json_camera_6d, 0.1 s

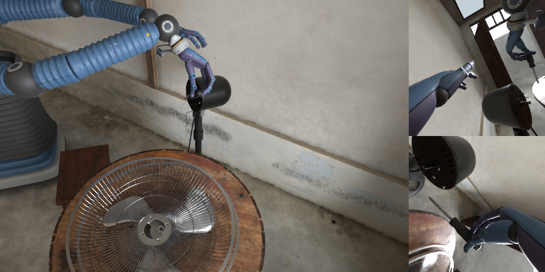R -28 -154 1012, 7 100 4, 90 -8 43, 22, tips 14 24 145, 22 61 142, 6 60 143, -11 60 137. L -88 -354 1251, 40 90 17, -81 26 52, 0, tips 62 -120 84, 33 -128 136, -18 -139 134, -20 -125 135. Camera 1616, 5 -68 -73
{"right": {"position": [-0.028, -0.154, 1.012], "rotation": [-0.435, -0.008, 0.900, 0.898, -0.082, 0.433], "gripper": 0.022, "thumb": [0.014, 0.024, 0.145], "index": [0.022, 0.061, 0.142], "middle": [0.006, 0.060, 0.143], "ring": [-0.011, 0.060, 0.137]}, "left": {"position": [-0.088, -0.354, 1.251], "rotation": [-0.426, 0.344, -0.837, -0.814, 0.258, 0.520], "gripper": 0.000, "thumb": [0.062, -0.120, 0.084], "index": [0.033, -0.128, 0.136], "middle": [-0.018, -0.139, 0.134], "ring": [-0.020, -0.125, 0.135]}}

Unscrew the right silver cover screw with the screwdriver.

{"right": {"position": [-0.057, -0.142, 1.018], "rotation": [-0.341, -0.129, 0.931, 0.940, -0.020, 0.341], "gripper": 0.007, "thumb": [0.016, 0.053, 0.142], "index": [0.021, 0.046, 0.136], "middle": [0.005, 0.052, 0.139], "ring": [-0.010, 0.056, 0.136]}, "left": {"position": [-0.087, -0.352, 1.253], "rotation": [-0.425, 0.342, -0.838, -0.815, 0.257, 0.519], "gripper": 0.000, "thumb": [0.062, -0.121, 0.084], "index": [0.033, -0.127, 0.137], "middle": [-0.020, -0.136, 0.135], "ring": [-0.018, -0.126, 0.135]}}
